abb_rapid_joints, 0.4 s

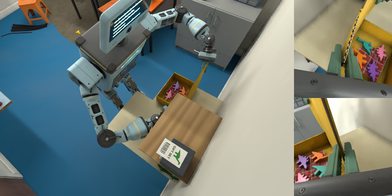R joints 82 36 -87 98 -32 5 -85, 522 29 922, 34 92 -20, 94 -34 0, 8. L joints 76 75 -62 97 -49 52 -67, 512 335 977, 32 -76 -57, -92 -39 0, 8. Torso joints 446. Base. Camera 639 -453 1936, -30 35 -89, 80 59 -3
T_ROB_R: MoveAbsJ [81.6,35.5,-87.4,98.0,-32.4,5.2,-85.3], vmax, fine, tool0;
T_ROB_R: g_MoveTo 7.9;
T_ROB_L: MoveAbsJ [76.3,75.5,-61.9,96.7,-49.1,52.3,-67.5], vmax, fine, tool0;
T_ROB_L: g_MoveTo 8.1;
Set_torso [445.8];
Set_base [0.0,0.0,0.0];

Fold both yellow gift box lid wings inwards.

T_ROB_R: MoveAbsJ [82.9,34.8,-93.8,107.6,-27.4,-21.2,-87.0], vmax, fine, tool0;
T_ROB_R: g_MoveTo 8.3;
T_ROB_L: MoveAbsJ [74.9,82.0,-65.0,109.4,-59.5,33.7,-48.0], vmax, fine, tool0;
Set_base [0.0,-0.2,0.0];
